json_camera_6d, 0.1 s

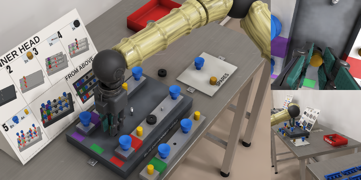R -68 103 1237, 0 71 70, 80 42 -43, 20. Base. Camera 1871, 0 -71 -70
{"arm": {"position": [-0.068, 0.103, 1.237], "rotation": [0.601, -0.561, 0.570, 0.800, 0.420, -0.429], "gripper": 0.020}, "base": [0.000, 0.000, 0.000]}

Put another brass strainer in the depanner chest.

{"arm": {"position": [-0.068, 0.109, 1.244], "rotation": [0.600, -0.561, 0.570, 0.800, 0.420, -0.429], "gripper": 0.010}, "base": [0.000, 0.000, 0.000]}
